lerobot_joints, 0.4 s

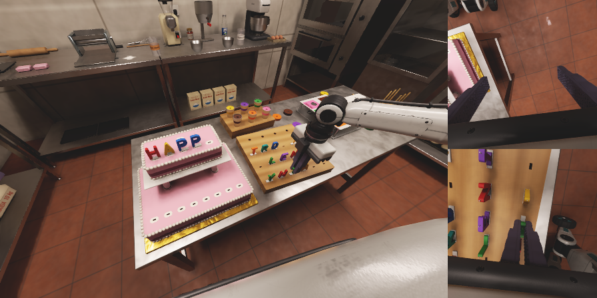R joints 83 74 -97 110 84 -78 -56, 398 -370 72, 0 0 -100, -100 -6 0, 7. L joints 117 73 -92 101 103 -113 30, 392 411 320, 0 1 -100, 0 100 1, 128. Torso joints 386. Base. Head -15 48. Camera 146 -20 553, 65 -17 -74, -26 -97 0
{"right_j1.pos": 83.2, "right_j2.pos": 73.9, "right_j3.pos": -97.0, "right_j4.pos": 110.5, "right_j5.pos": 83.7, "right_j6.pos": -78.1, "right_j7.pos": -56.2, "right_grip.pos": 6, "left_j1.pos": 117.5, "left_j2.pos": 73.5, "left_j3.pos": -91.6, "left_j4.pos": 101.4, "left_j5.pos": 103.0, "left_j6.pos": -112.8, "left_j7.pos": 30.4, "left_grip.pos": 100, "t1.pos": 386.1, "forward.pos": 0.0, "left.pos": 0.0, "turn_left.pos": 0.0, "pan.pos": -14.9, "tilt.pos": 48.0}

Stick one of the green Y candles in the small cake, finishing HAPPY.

{"right_j1.pos": 85.6, "right_j2.pos": 74.6, "right_j3.pos": -94.7, "right_j4.pos": 111.7, "right_j5.pos": 85.8, "right_j6.pos": -82.2, "right_j7.pos": -56.2, "right_grip.pos": 4, "left_j1.pos": 117.5, "left_j2.pos": 73.5, "left_j3.pos": -91.6, "left_j4.pos": 101.4, "left_j5.pos": 103.0, "left_j6.pos": -112.8, "left_j7.pos": 30.4, "left_grip.pos": 100, "t1.pos": 386.1, "forward.pos": 0.0, "left.pos": 0.0, "turn_left.pos": 0.0, "pan.pos": -15.1, "tilt.pos": 48.0}
